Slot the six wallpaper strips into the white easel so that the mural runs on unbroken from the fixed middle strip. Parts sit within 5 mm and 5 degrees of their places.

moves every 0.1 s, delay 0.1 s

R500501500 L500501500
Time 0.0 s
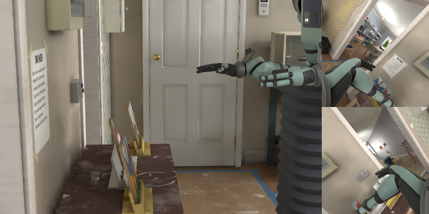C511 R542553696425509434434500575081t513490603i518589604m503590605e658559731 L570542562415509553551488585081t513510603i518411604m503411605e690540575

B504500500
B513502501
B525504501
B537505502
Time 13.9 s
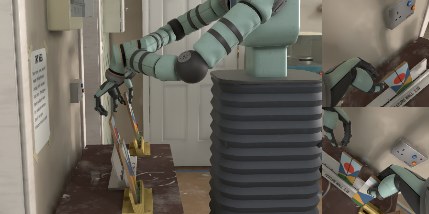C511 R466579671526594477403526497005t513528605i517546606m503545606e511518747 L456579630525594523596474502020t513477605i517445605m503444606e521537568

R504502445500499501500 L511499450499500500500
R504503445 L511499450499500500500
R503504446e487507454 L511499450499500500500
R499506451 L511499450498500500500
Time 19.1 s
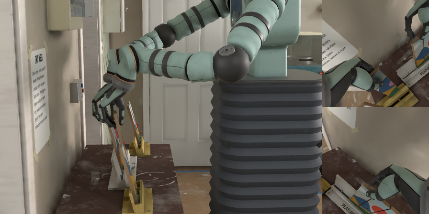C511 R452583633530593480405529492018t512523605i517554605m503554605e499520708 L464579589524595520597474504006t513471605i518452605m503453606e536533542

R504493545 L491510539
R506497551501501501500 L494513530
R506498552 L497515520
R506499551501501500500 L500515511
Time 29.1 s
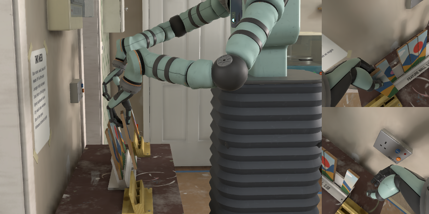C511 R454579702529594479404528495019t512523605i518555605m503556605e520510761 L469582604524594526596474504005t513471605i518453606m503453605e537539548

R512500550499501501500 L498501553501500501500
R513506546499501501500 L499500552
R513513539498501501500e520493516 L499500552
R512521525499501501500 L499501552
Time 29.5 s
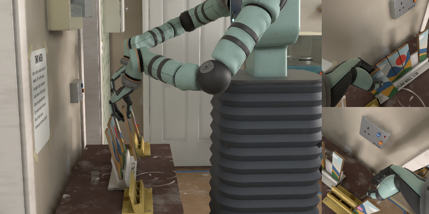C511 R460580723526594477404526496019t512523605i518555605m503556605e531506770 L468582628523594527597475504005t513471605i518453606m503453605e529543564

R510526510 L498501552
R508526502 L497501551
R507525500 L496502549500500501500
R507522500 L494504545
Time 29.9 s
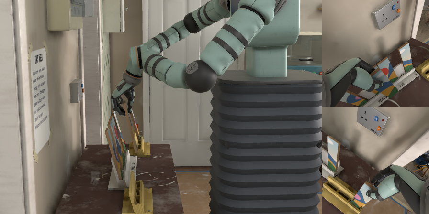C511 R463591727526594476403526497019t512523605i518555605m503556605e533511770 L467582651524594526597475504005t513471605i518453606m503453605e523543583

R506518500 L491506538
R503510499 L488509527
R502503499 L486510517
L487509507
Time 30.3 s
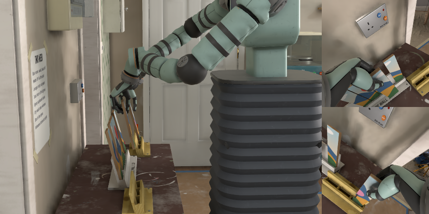C511 R465597727526594476403526497019t512523605i518555605m503556605e533514769 L462585666523594526597475504005t513471605i518453606m503453605e519539596

L490507501
L494504500
L497502499
L499502499
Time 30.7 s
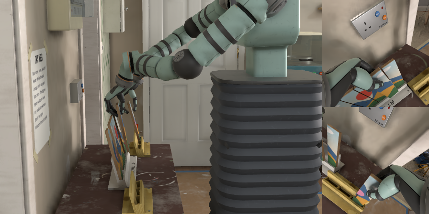C511 R465597727526594476403526497019t512523605i518555605m503556605e533514769 L458588668523594526597475504005t513471605i518453606m503453605e518537598

hold
hold
hold
hold
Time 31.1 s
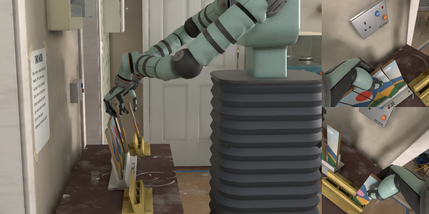C511 R465597727526594476403526497019t512523605i518555605m503556605e533514769 L458588668523594526597475504005t513471605i518453606m503453605e517537599

hold
R501500498 L501500498
hold
hold
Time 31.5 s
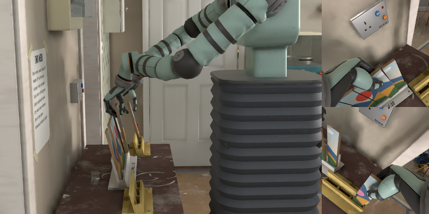C511 R465597727526594476403526497019t512523605i518555605m503556605e533514769 L458588667523594526597475504005t513471605i518453606m503453605e518537598

hold
Rt501507500i500495500m500495500 L498501499499502500500
L495502499499503499500
Rt500507500i500495500m500495500 L494503499499503499500
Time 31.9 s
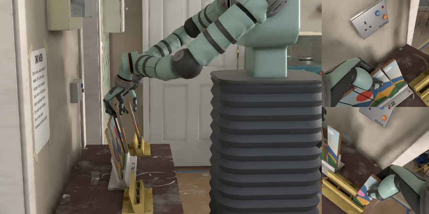C511 R465597727526594476403526497015t513526605i518553605m503554606e533514769 L457589667524594525597475503005t513471605i518453606m503453605e517536599

Rt500507500i500494500m500494500 L494504499
Rt500506500i500495500m500495500 L494505499500501500500
Rt500502500i500499500 L496506499
Rt500507498i500497499m500499499 L499507499
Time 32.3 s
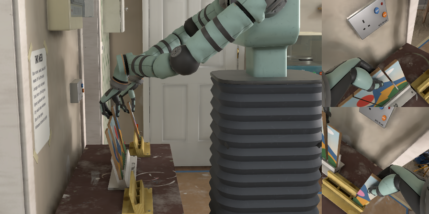C511 R465597727526594476403526497006t513530606i518549606m503549606e533514769 L454591667525594524597474500005t513471605i518453606m503453605e515534601

L501509500
L502510500500500499500
L503510499
L502509500500500498500e499495503
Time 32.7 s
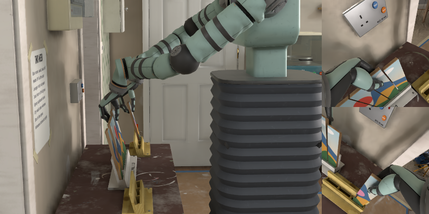C511 R465597727526594476403526497006t513531605i518549606m503550606e533514769 L454595667526594524596473500005t513471605i518453606m503453605e516534603

L502508500500500498500e496493504
L501504499
hold
hold
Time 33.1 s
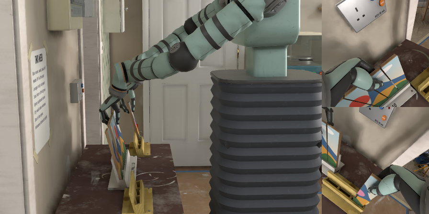C511 R465597727526594476403526497006t513531605i518549606m503550606e533514769 L455597667528593524596471500005t513471605i518453606m503453605e515533604

R500493499 L501501499t499496499i499503499
R499485499 Lt500498500i500501500m500501500
R499480499 Lt500501500i500499500m500499500e496496499
R499478498 L500499499t500501500i500498500m500498500
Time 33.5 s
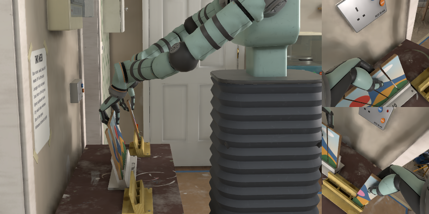C511 R465594727526594476403526497006t512531605i518549606m503550606e533512770 L455597667528593524596471500006t513472605i518453606m503453605e515533604

R498475492 L499493499t500502500i500498500m500497500
R499475483 L497485499t500502500i500497500m500497500
R500482468 L494475499t500505500i500493500m500494500
R502491455 L493467497t500501500i500498500m500498500
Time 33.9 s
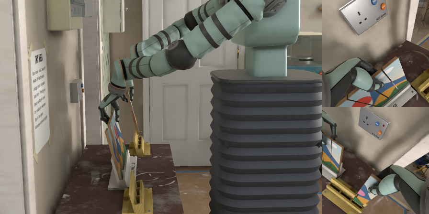C511 R464583722525594476403525497006t512531605i518549606m503550606e531507770 L453592667528593524596471500011t513474605i518450606m503450605e512530602

R503497448t501505498m500497499 L495469490t500505500i500494500m500494500e491492483
R504499446 L499475480t500509500i500490500m500490500
R504500447 L505483467t500515500i500485500m500486500
R505501447 L510489456t500518499i500482499m500484500
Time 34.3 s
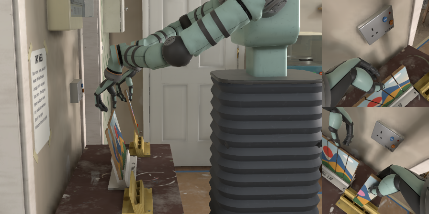C511 R465581700526594476403526497006t513531605i518549606m503549606e523514762 L451580661527593524596472500026t513481605i518442606m503442605e510529591

R505500446 L513493451500500499500t500519499i500482499m500482500
R504500447 L513494450t500518499i500481499m500480499
R504501447 L513495450t500513500i499489501m500485500
R504501447499499501500 L513495450i499494501
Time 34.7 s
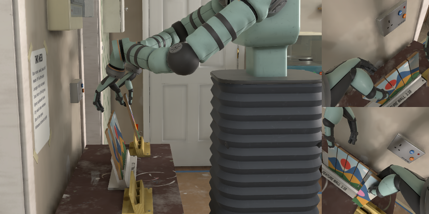C511 R466581676526594476403526497006t513531605i518549606m503549606e514521748 L456576640528593524596472501070t513502605i518419605m503420605e516533570

R504501448 L513496451t500503500i500498500
R504501448 L513495451
R504501447 L513495450
R503500448e486505454 L512495450
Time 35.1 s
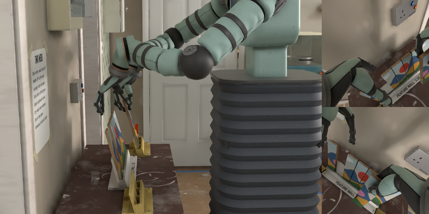C511 R467582653526594476403525496006t513531605i518549606m503549606e508527730 L461573618528593524596472500079t513507604i518417606m503415606e524532552

R503501448e489502453 L512495451i500497499
R501503450e493503452 L513495451
R498504455e496502455 L513495451
R495506462e498500459 L512496453
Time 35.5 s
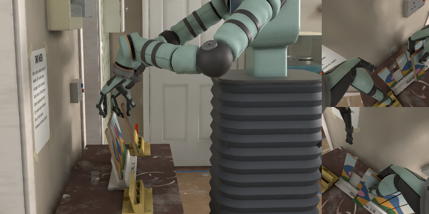C511 R467583630526594476403525496006t513531605i518549606m503549606e504527710 L466571596528593524596471500079t513507604i518417606m503415606e535527537

R491508472 L512495455
R488510482 L511495459
R488509491 L508497470
R490507497 L505498481
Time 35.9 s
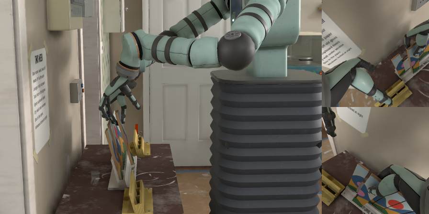C511 R463586619526594476403525496006t513531605i518549606m503549606e504527697 L470569577528593524596471500079t513507604i518417606m503415606e545521527

R493505500 L503499492
R496503501
L501500501
R501501501500500501500
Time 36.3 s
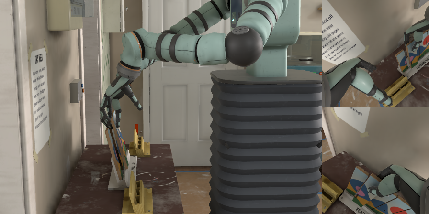C511 R460588618525594476403525496006t513531605i518549606m503549606e504526696 L471568574528593524596471500079t513507604i518417606m503415606e546520526

R501501501
hold
hold
hold
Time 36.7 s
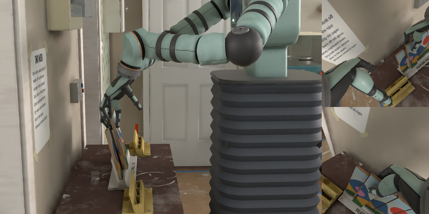C511 R460588618525594476403524496006t513531605i518549606m503549606e505527696 L471568574528593524596471500079t513507604i518417606m503415606e546520526

R501500502
L501500502
hold
hold
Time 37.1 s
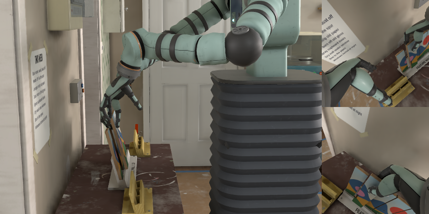C511 R460588619525594476403524496006t513531605i518549606m503549606e505527696 L471568574528593524596471500079t513507604i518417606m503415606e546520526

hold
R500501501500500502500
R500502500499500503500
R497503500499500503500
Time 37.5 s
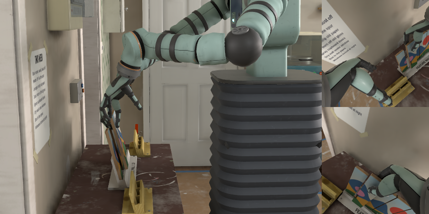C511 R459588618523594476403523496006t513531605i518549606m503549606e505527696 L471568574528593524596471500079t513507604i518417606m503415606e546520526

R494504500
R494505500500500502500
R495506501
R498508501
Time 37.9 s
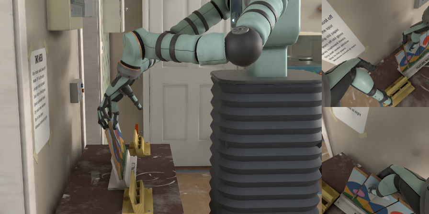C511 R457590618520595475402520495006t513531605i518549606m503549606e505527695 L471568574528593524596471500079t513507604i518417606m503415606e546520526

R501508501
R502509501500500499500
R502510501500500498500
R502509500500500498500
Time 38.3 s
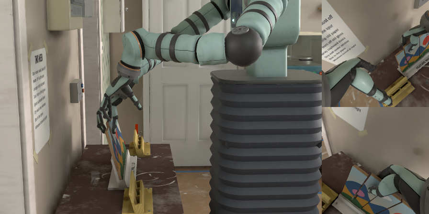C511 R457594618521594475402521495006t513531605i518549606m503549606e506528693 L471568574528593524596471500079t513507604i518417606m503415606e546520526

R501508500500500498500
hold
R501501501
hold
